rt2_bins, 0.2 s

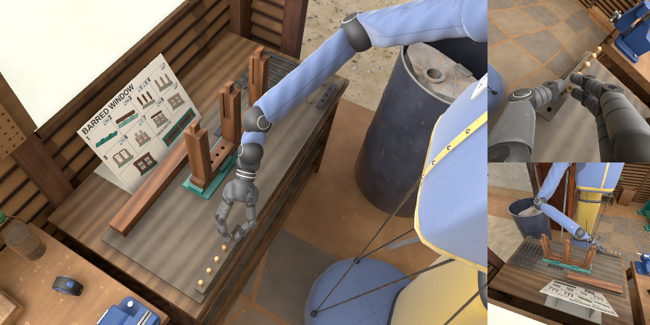R 578 162 91, -10 76 -64, 84 41 35, 7, tips 0 -17 177, 15 11 178, -15 14 178. Base. Camera 345 605 1239, 22 -51 -83, -91 -41 0

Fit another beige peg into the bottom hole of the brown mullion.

0 128 128 128 128 128 128 246 128 129 128 128 130 127 128 126 128 128 128 128
